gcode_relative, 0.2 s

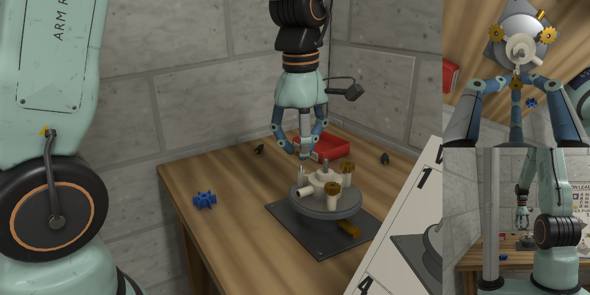R 361 160 137, 0 0 -100, -96 -26 0, 20, tips 0 -18 145, 15 8 146, -16 9 146. Base. Camera 119 -375 421, 16 89 -42, 97 -21 -9

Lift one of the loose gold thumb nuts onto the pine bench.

G91 G1 X0.2 Y0.1 Z11.5 A0.0 B0.0 C0.0 S4.5
